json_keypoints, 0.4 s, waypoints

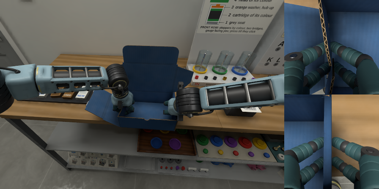R 525 -112 886, 55 -2 -84, -1 -100 1, 6, tips 18 -15 129, 19 7 128, -19 6 129, -19 -16 128. L 525 111 871, 21 0 -98, -1 -100 0, 0, tips 20 3 130, 19 -9 130, -19 -6 129, -19 7 130. Base. Camera 136 6 1350, 71 5 -70, 7 -100 0
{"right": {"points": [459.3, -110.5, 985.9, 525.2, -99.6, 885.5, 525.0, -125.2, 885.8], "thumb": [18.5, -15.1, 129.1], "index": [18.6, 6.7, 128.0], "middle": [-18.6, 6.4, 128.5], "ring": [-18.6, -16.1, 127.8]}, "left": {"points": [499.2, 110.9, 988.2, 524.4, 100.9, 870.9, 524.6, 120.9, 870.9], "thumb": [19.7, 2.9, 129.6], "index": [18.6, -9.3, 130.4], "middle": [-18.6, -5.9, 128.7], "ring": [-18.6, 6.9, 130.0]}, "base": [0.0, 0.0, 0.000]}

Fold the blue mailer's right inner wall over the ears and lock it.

{"right": {"points": [463.6, -100.5, 1010.8, 525.3, -75.8, 903.6, 547.5, -145.8, 928.3], "thumb": [18.5, -35.8, 131.0], "index": [18.6, 40.8, 130.1], "middle": [-18.6, 36.0, 130.7], "ring": [-18.6, -43.8, 130.8]}, "left": {"points": [499.8, 110.4, 985.8, 524.7, 100.3, 868.4, 524.9, 120.5, 868.4], "thumb": [18.1, -19.0, 115.6], "index": [18.6, 25.5, 106.8], "middle": [-18.6, 22.5, 109.3], "ring": [-18.6, -24.8, 107.1]}, "base": [0.2, 0.4, 0.000]}
